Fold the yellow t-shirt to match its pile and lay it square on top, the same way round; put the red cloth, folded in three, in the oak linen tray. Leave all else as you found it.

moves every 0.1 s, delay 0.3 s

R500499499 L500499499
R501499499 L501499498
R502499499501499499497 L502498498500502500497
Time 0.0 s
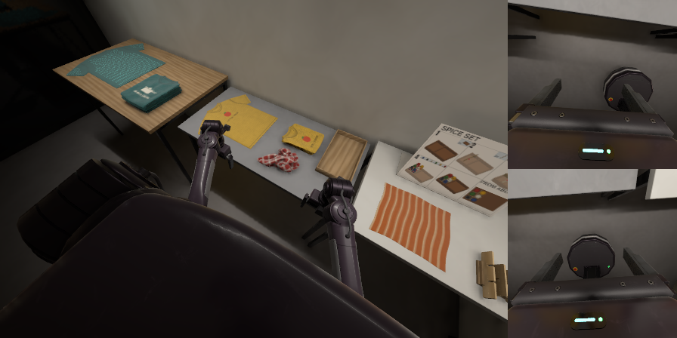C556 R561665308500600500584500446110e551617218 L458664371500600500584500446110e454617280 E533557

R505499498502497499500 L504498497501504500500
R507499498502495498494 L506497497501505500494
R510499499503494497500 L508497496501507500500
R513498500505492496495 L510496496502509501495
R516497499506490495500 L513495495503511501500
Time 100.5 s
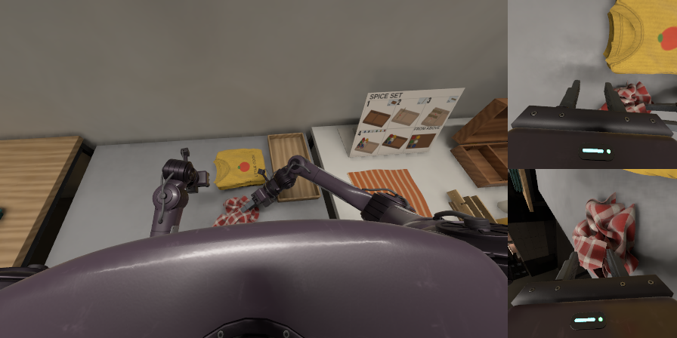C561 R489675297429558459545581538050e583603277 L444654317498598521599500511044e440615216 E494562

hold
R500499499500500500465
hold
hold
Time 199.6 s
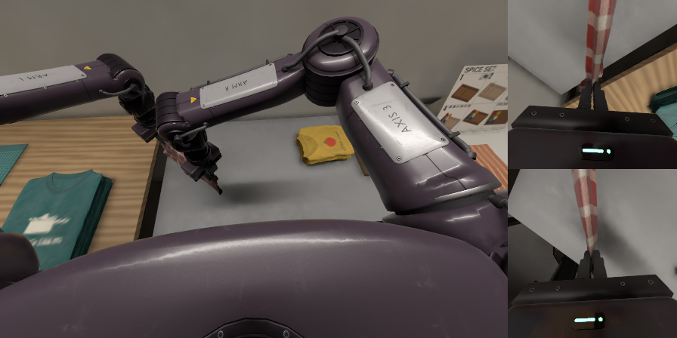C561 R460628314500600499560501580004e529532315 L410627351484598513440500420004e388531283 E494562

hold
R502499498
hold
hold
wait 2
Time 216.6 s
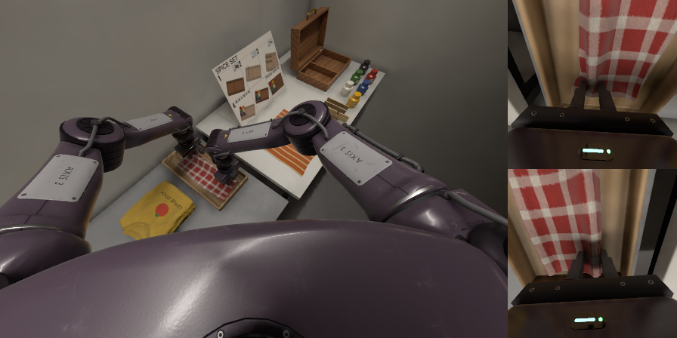C561 R471676332500600500558500582030e528563312 L419677367483598512441500419029e418564300 E494562

hold
L501501499
hold
hold
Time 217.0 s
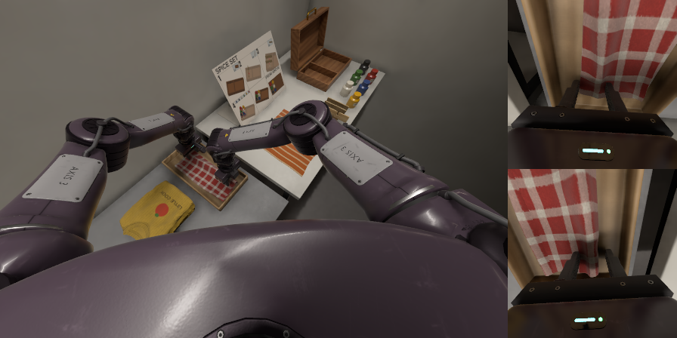C561 R471676333500600500558500581046e529563312 L419677368483598512442500419046e420564300 E494562

R501497500 L502498499
R501494500 L502495499
R501489499 L502489498
R501484498 L502483497
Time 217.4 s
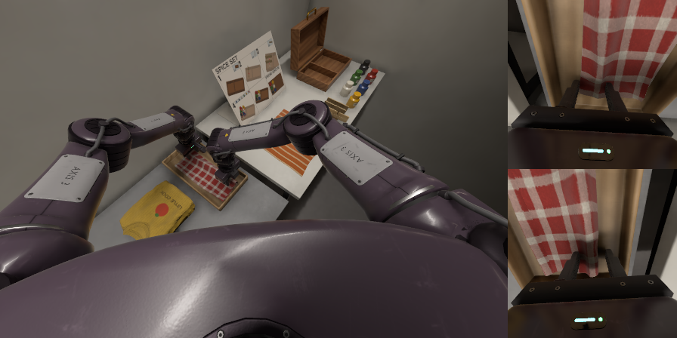C561 R471676333500600500558500581046e528563312 L419677369483598511442500419046e421565300 E494562

R502482498 L502480497
R502482499 L502481497
R501483499 L503482497
R501483500 L503483496
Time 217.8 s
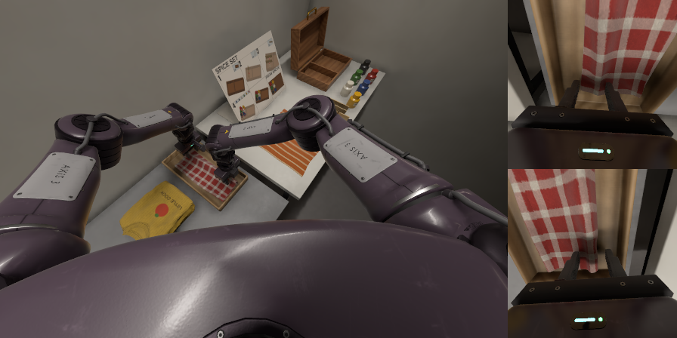C561 R471671332500600500558500582046e530560313 L420673368484598512441500419046e417561300 E494562

R502483499 L504483496
R501483499 L504483496
R501488499 L504487496
R501492499 L503492498
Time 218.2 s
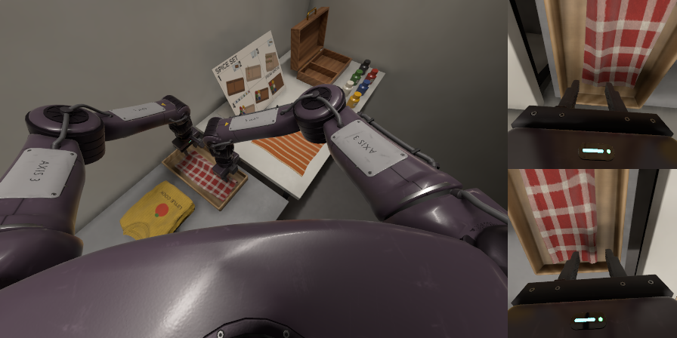C561 R471664333500600500558500582046e533556315 L421665367483598512441500419046e413555299 E494562

L501496498
hold
hold
L501499499
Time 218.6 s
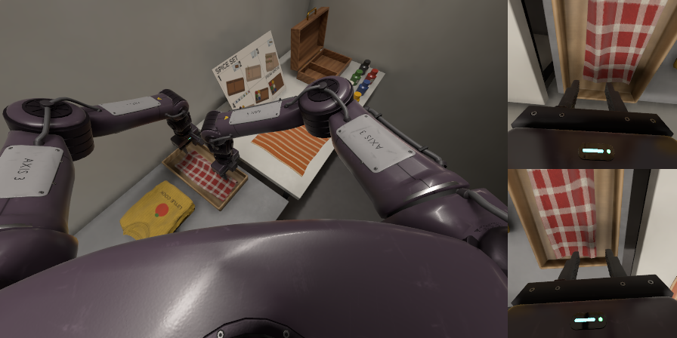C561 R471658333500600500558500582046e534553316 L422660367483598512441500419046e410552299 E494562

hold
R500501500
R498504501500500500496
R495508501
R493511502500499500493
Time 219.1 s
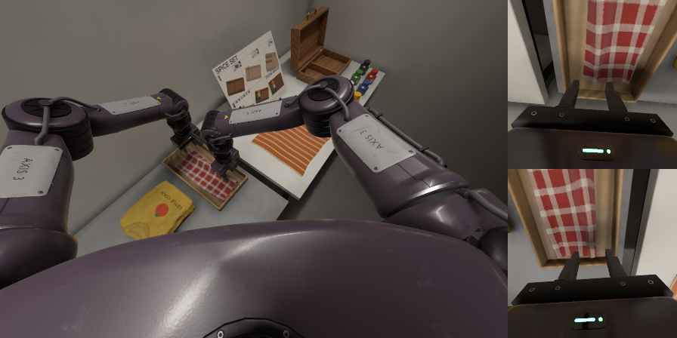C561 R471658333500600500558500581046e534553316 L422660366484598512442500419046e410552299 E494562

R494513503
R495514502
R497514501
R499514500e489508493
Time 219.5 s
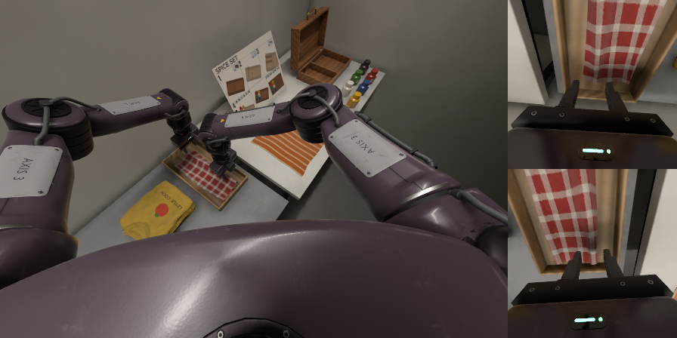C561 R468663334500600500557500582039e530556314 L422660366484598512441500419046e410552299 E494562

R500514500
R500514499
R500510499
R501506499
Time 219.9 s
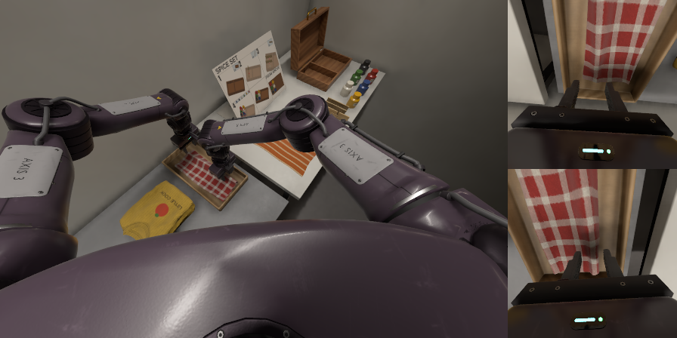C561 R467670335500600500557500582039e526560311 L422660366484598512442500419046e410552299 E494562

R502502499
R502500498
hold
R501499499501500500461
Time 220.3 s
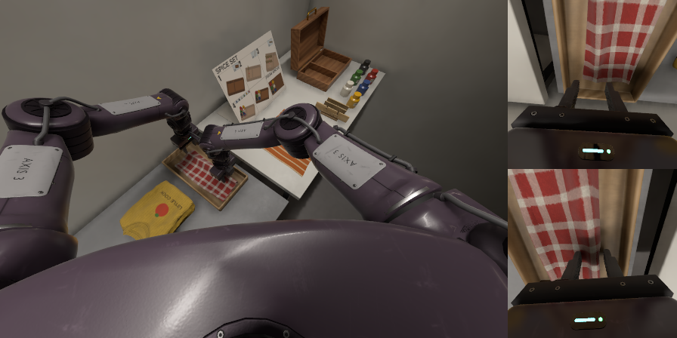C561 R467674335500600500557500582039e523563309 L422660366484598512441500419046e410552299 E494562

hold
hold
R502499499
hold
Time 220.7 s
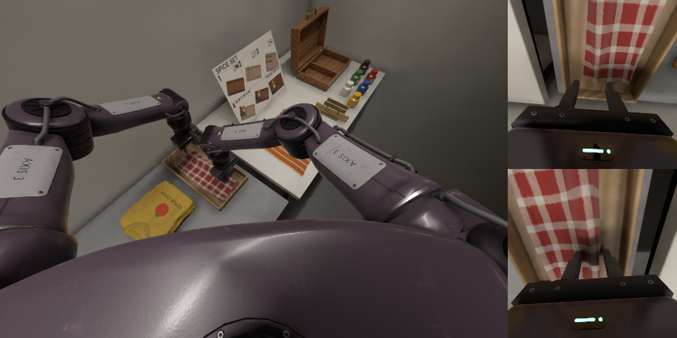C561 R467674335500600500557500582039e523563309 L422660366484598512441500419046e410552299 E494562

hold
hold
hold
hold
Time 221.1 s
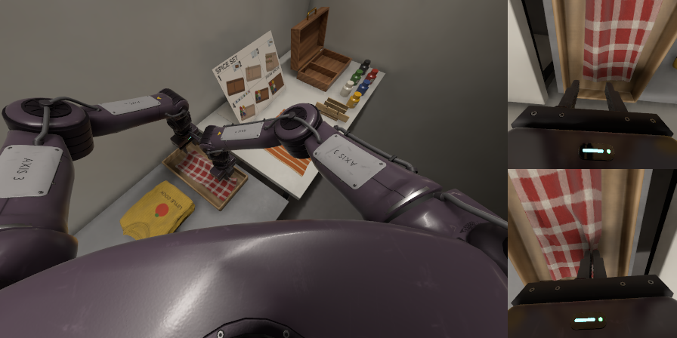C561 R467674335500600500557499582003e524563309 L422660366484598512441500419046e410552299 E494562

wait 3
R501497499
R501495498
R501492498500499500500
R501489498
R501488497499500501500
R500488497499500501500
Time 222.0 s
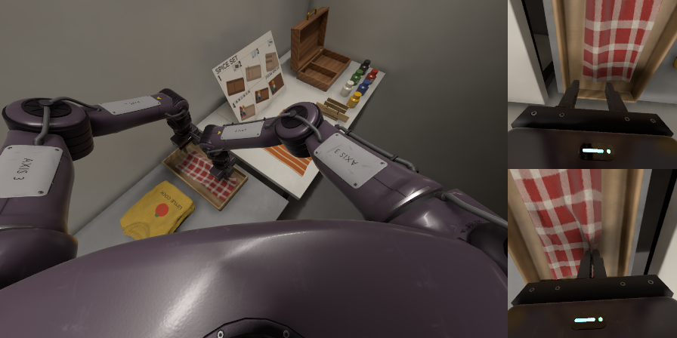C561 R467673335500600500557499582003e524563310 L422660366484598512441500419046e410552299 E494562

R499487497
R499487496
R499487495
R498488494
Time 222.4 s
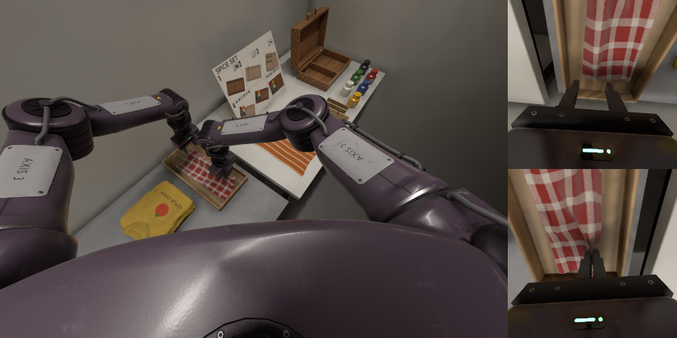C561 R466668334499600500556500583003e526560311 L422660366484598512441500419046e410552299 E494562

R498489494
R498490495
R499492496
R500495497
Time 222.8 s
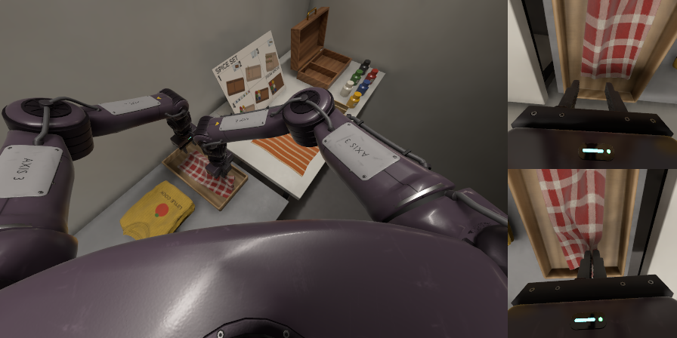C561 R465663332500600500556501583003e527557313 L422660366484598512441500419046e410552299 E494562

hold
hold
hold
R501499498
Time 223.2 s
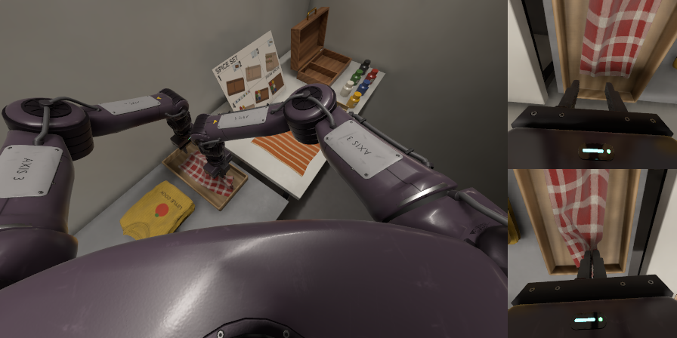C561 R464660331500600500556501583003e527555313 L422660366484598512442500419046e410552299 E494562

hold
R501499499
hold
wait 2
Re499508499
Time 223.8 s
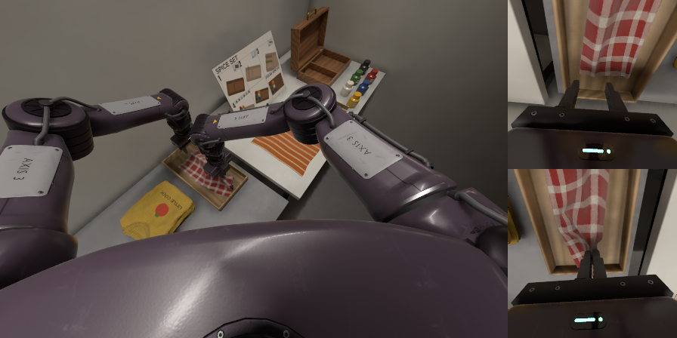C561 R464660331500600500556501583003e527555313 L422660366484598512441500419046e410552299 E494562

Re503517498
R501499499e505522496
Re504523495
Re503523494
Re503522493
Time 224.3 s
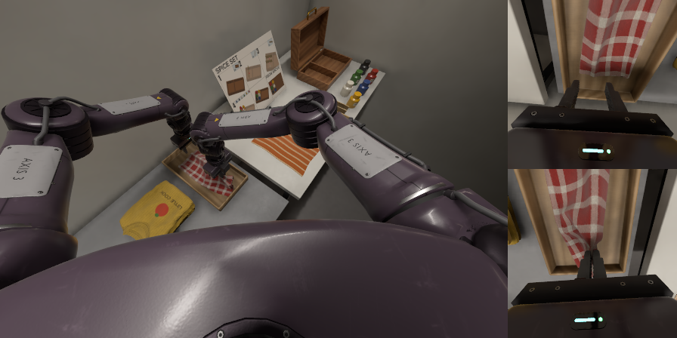C561 R464660331500600500556501583003e528558313 L422660366484598512442500419046e410552299 E494562

Re501521492
Re500521490
Re499520490
Re498518490
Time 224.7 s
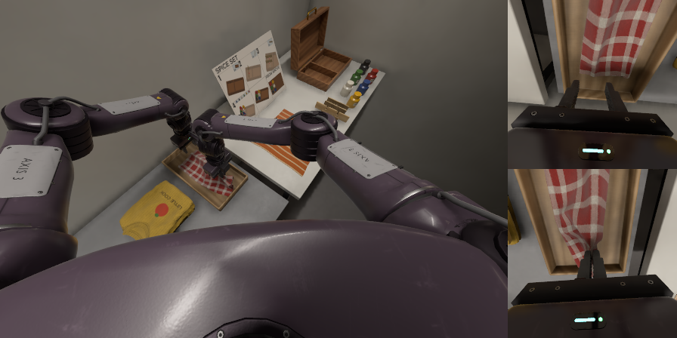C561 R464660331500600499556501583003e531568311 L422660366484598512441500419046e410552299 E494562

Re497517489
Re497515489
R502500499501500500500
R502501499502500499500
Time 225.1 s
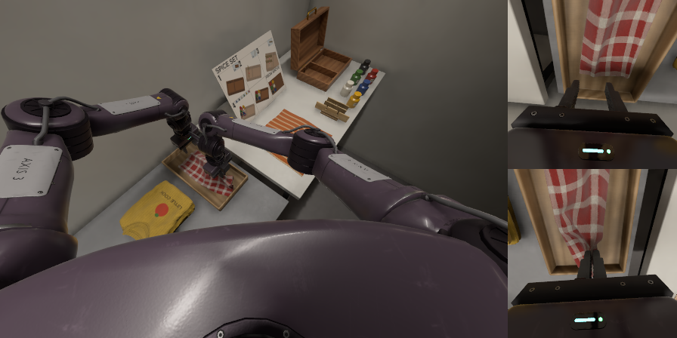C561 R464660331500600499556501583003e532577306 L422660366484598512441500419046e410552299 E494562

R502503501503500498500
R502506502504500497500
R503508503506500496500
R504509503507500495500
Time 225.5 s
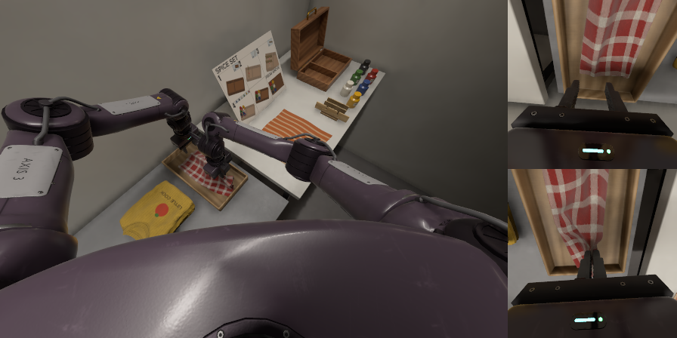C561 R464661331501600501556498583003e532582304 L422660366484598512442500419046e410552299 E494562

R504508502507500495500
R504507503507500495500
R505507503507500495500
R505506503507500495500
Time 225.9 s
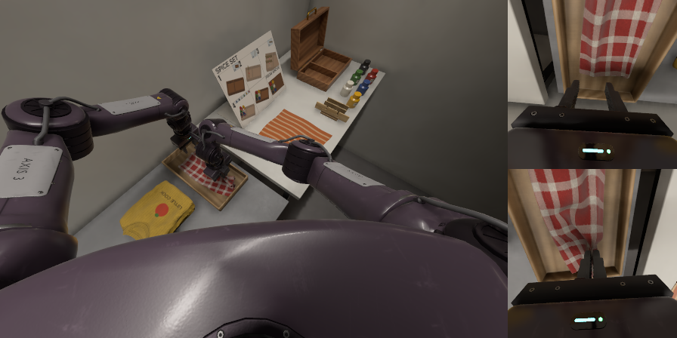C561 R465665333508599510556487582003e529582302 L422660366484598512442500419046e410552299 E494562

R505505503507500495500
R505504503507500496500
R504503502505500497500
R503502501503500497500
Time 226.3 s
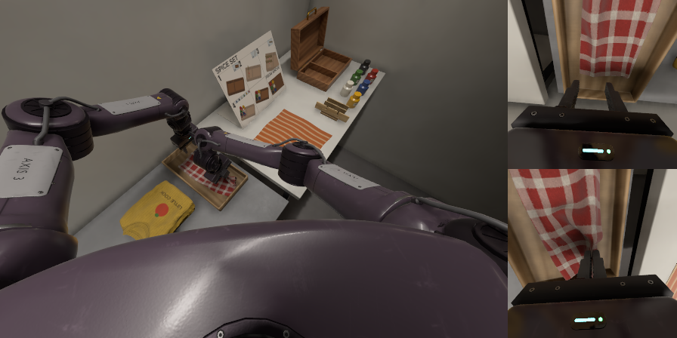C561 R467668335515597520554475580003e526582301 L422660366484598512441500419046e410552299 E494562

R502500500502500498500
R501499499
hold
hold
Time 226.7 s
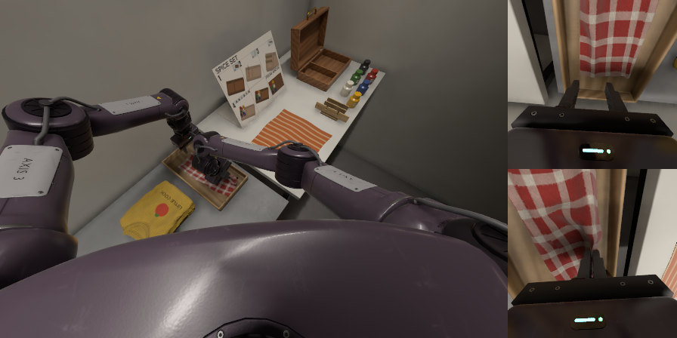C561 R468670336520594527553467578003e524582300 L422660366484598512441500419046e410552299 E494562

R502499499500500500540
R502498499500500500540
R501498499500500500540
R501498499501500500540
R501497499501500501540
R502497499500500500540
R502497499500500500539
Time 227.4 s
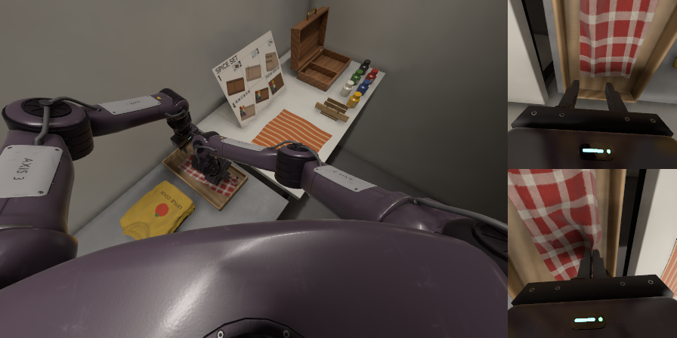C561 R468670336520594527553466578003e524582299 L422660366484598512441500419046e410552299 E494562

R501496499
R501495499499500501500
R501493498497500502500
R500489497495500504500
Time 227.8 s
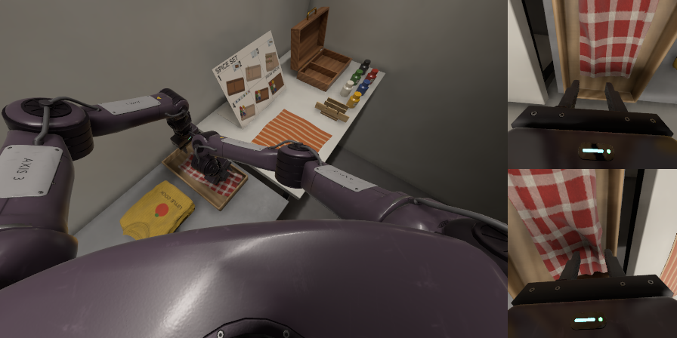C561 R468669336520594527553466578043e524582300 L422660366484598512441500419046e410552299 E494562

R498485495493500505500
R498484495493501506500
R497485494493501506500
R497486493492500506500e505487510
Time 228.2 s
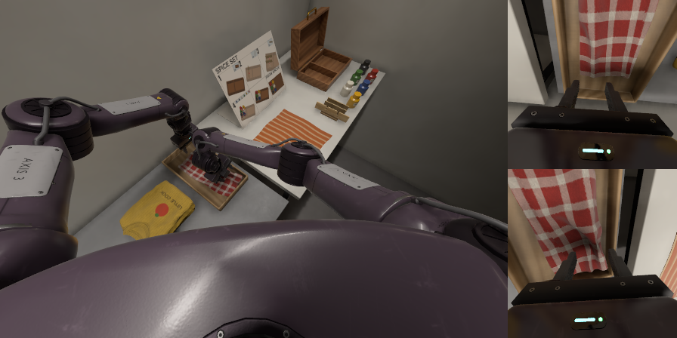C561 R468666336517596523554471579064e526582301 L422660366484598512442500419046e410552299 E494562

R497487493492500506500e505482513
R497488493492500506500e504484511
R497489492492500505500e504488508
R497491493494500504500e502492505
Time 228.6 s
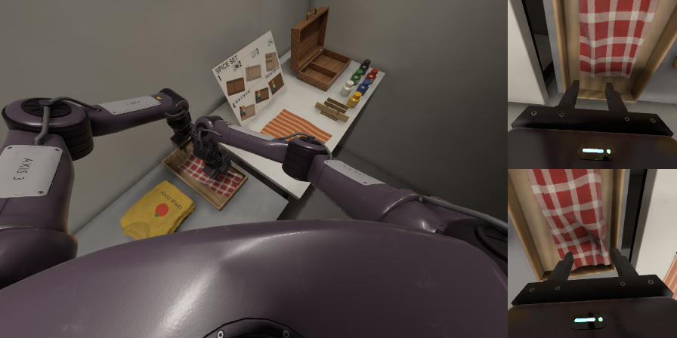C561 R466660334508599512556486581070e530579304 L422660366484598512442500419046e410552299 E494562

R498494495497500503500
hold
hold
hold
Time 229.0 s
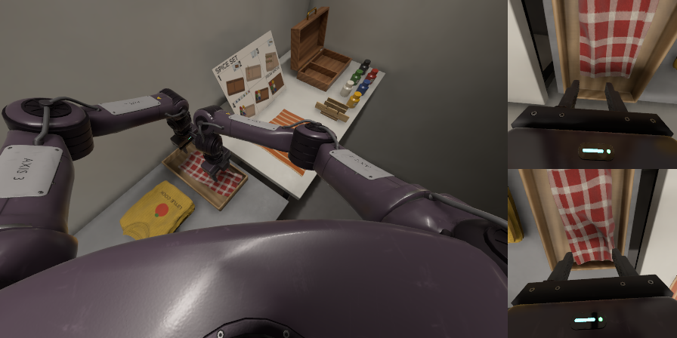C561 R464655331501600501557499582070e532574308 L422660366484598512441500419046e410552299 E494562

L500500496500499501503
L500502492500499500512
L499506488
L498509485501500500521
L498511484501499500500
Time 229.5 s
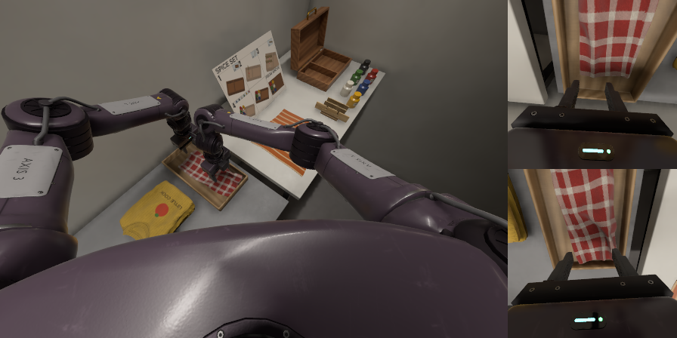C561 R463654331499600500557500582070e533574308 L422660366483598512442500419046e410552299 E494562

L499512486501499500511
L500513490
L501514492500499500500
L501515494
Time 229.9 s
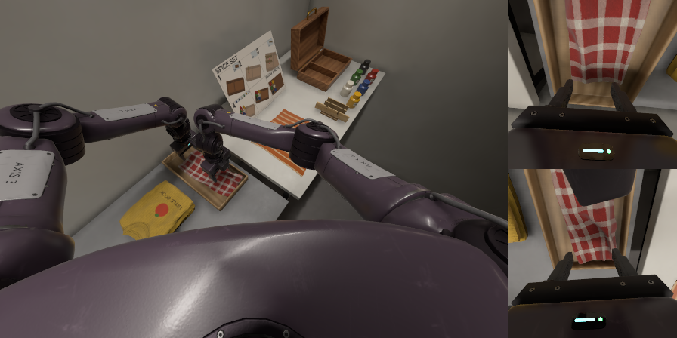C561 R463654331499600500557500582070e533574308 L421664360483598512443501418067e406553296 E494562

L501515495
L501511496
L501506498
hold
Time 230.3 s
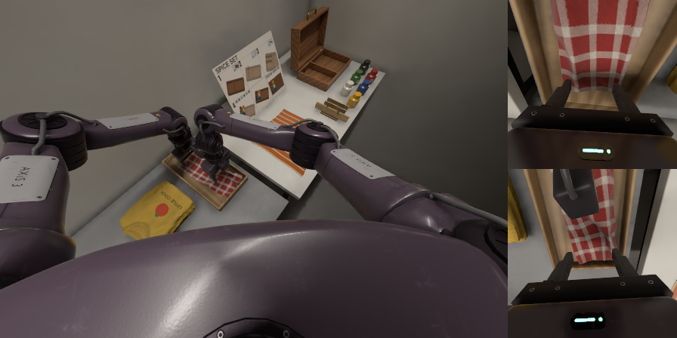C561 R463655331499600500557500582070e533574308 L421671357483598512444501417074e406557295 E494562

hold
hold
hold
hold
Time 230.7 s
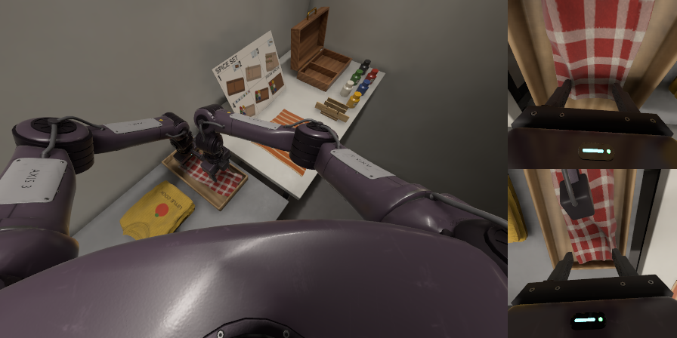C561 R463655331499600500557500582070e533574308 L421675356483598512444501417074e407559295 E494562

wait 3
L501500499
L500501499
hold
L501501499
L501501499
L501501499
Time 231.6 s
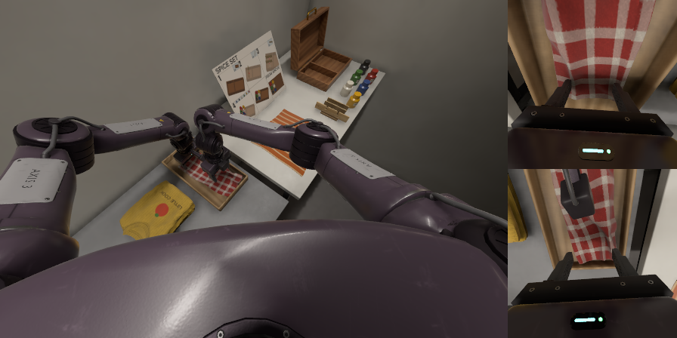C561 R463654331499600500557500582070e533574308 L420675356483598512444501417074e407560295 E494562

hold
L500501499
L499501500
L498501500
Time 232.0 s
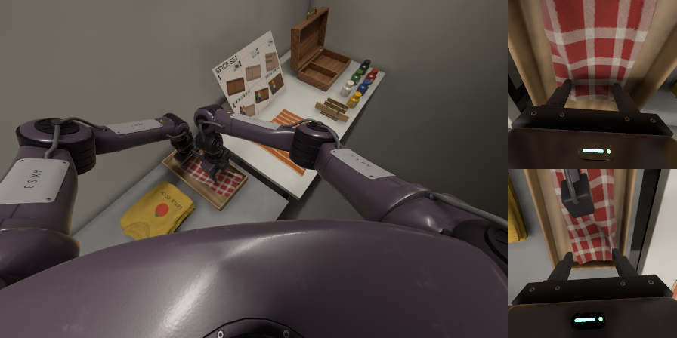C561 R463654331499600500557500582070e533574308 L420676357483598513444501417074e407560296 E494562

L497501501
L496501502
L496502502
L495502502
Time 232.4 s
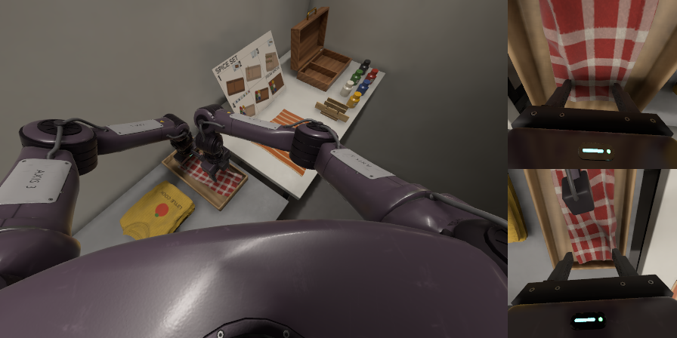C561 R463654331499600500557500582070e533574308 L420677357483598513444501417074e407561296 E494562

L495501502
L494501502
L495500502
L495500502
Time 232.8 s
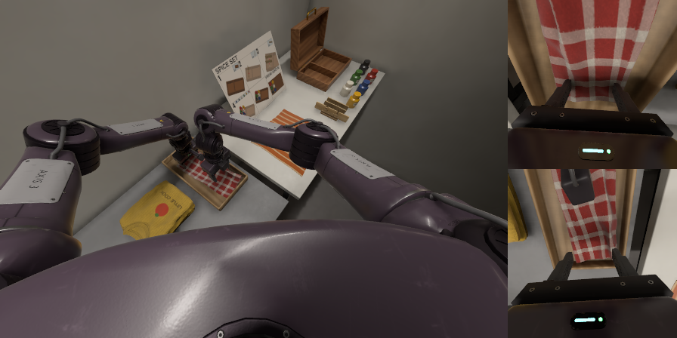C561 R463654331499600500557500582070e532574309 L418677359483598512444501417074e408561296 E494562

L495500502
L496500501
hold
L499500499
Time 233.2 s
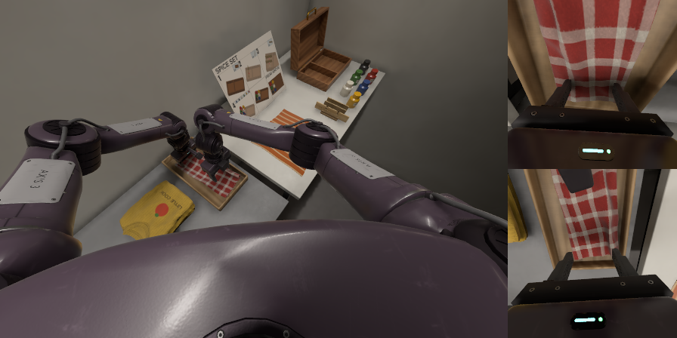C561 R463655331499600500557500582070e532574309 L416677360483598512444501417074e409561296 E494562

L499500499
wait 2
R501503499499499500492
R500508500499499500473e494497499
R499515500500499500500
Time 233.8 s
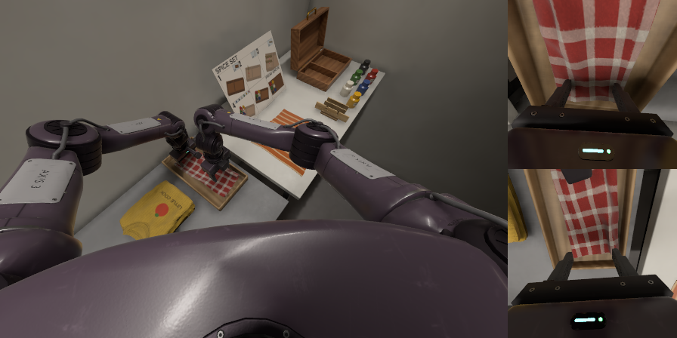C561 R463654331499600500557500582070e532574309 L415677361483598512444501417074e409562296 E494562

R497520501500498500460
R497523500500498500460
R498523501501498500460
R499523501
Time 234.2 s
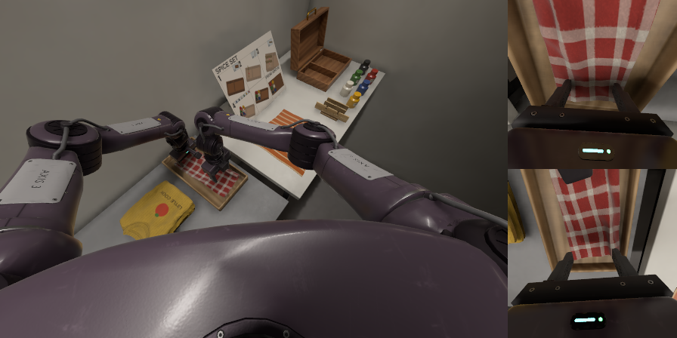C561 R463659331500600499556501583070e531574308 L414677361483598512444501417074e409562296 E494562

R499521501500500500465
R499516500
R500510499
R501505499
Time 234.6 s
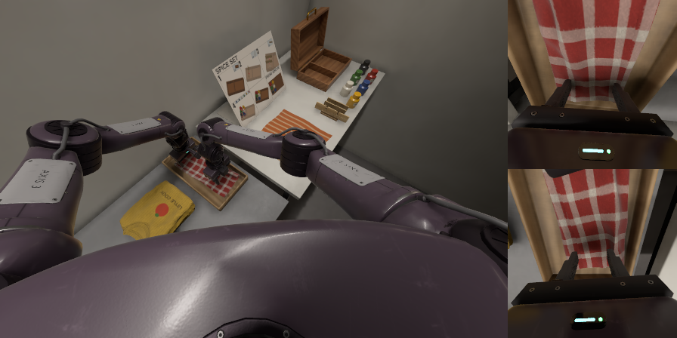C561 R461670332500600499553501585044e526577304 L415677361483598512444501417074e409562296 E494562

hold
hold
hold
hold
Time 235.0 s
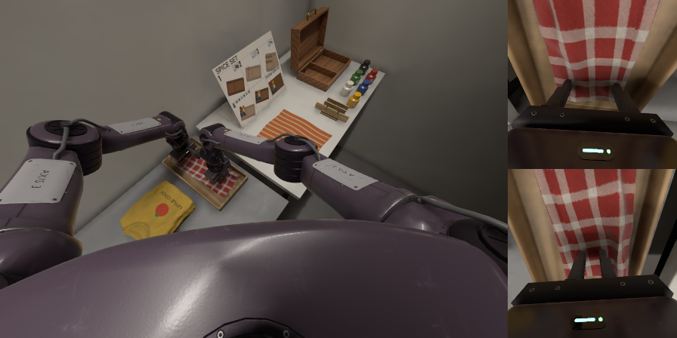C561 R461675332500600499554501584024e522578302 L415677361483598512444501417074e409562296 E494562

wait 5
R502500499
hold
R501499499
hold
R501499498
hold
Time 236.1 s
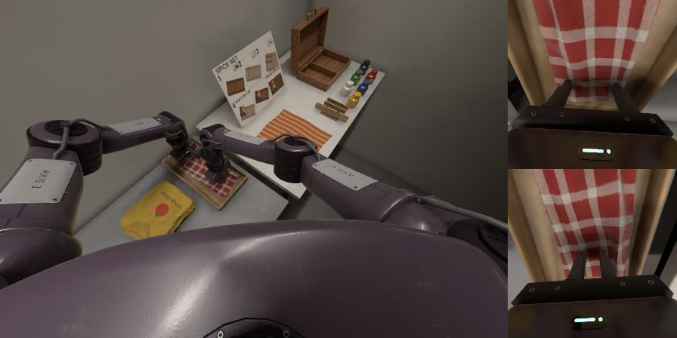C561 R461675332500600499554501584024e522578302 L415677361483598512444501417074e409562296 E494562

R501500497
R500500496
R499499494
R498499494
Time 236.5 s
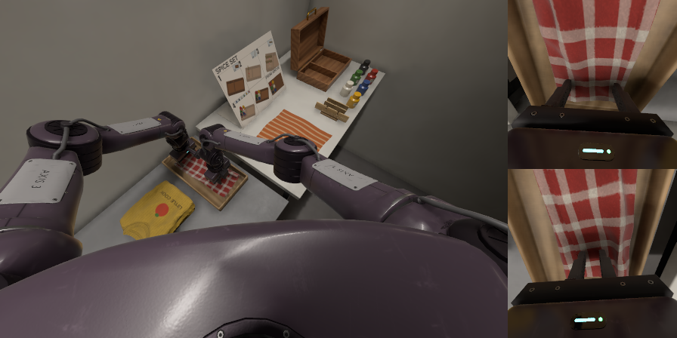C561 R461675332500600499554501584024e522578302 L415677361483598512444501417074e409562296 E494562

R498500494
R499501494
R499501494
R499500494
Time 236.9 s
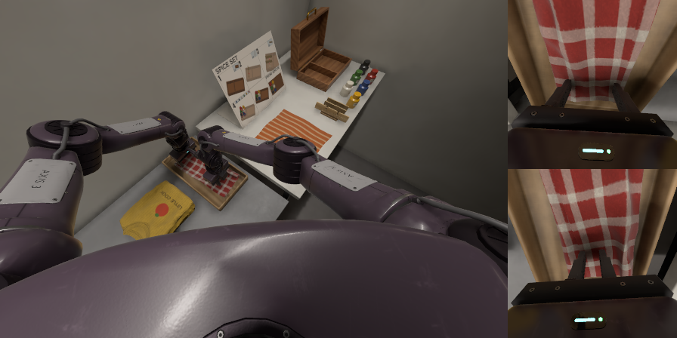C561 R460676330500600499553501584024e522578301 L415677361483598512444501417074e409562296 E494562

R499500494
hold
hold
hold
